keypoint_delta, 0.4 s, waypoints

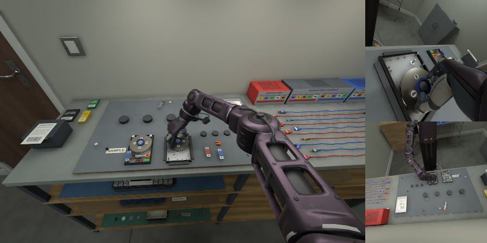R -24 498 415, -1 100 0, -87 -1 -49, 22, tips 13 15 91, 13 63 91, 6 37 62, -8 34 56, -18 33 50. Base. Camera 1370, 0 68 73, 100 0 0

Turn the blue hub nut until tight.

R499500500497499500507499500t500500500i500500500m500500499l500500501 B500500500
